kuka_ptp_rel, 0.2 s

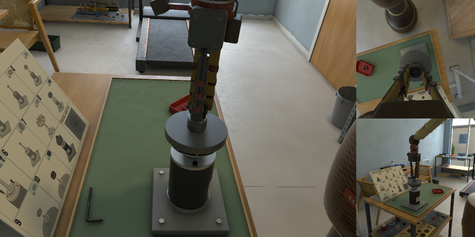R joints 10 10 27 88 0 54 -161, 597 -95 270, 1 0 -100, 48 88 0, 31. Torso joints 248. Base. Camera 790 339 568, -27 -77 -57, -95 29 6

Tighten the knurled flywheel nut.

PTP_REL {A1 0.17, A2 0.14, A3 -0.06, A4 -0.14, A5 0.43, A6 0.28, A7 24.26}
GRIP(0.3)
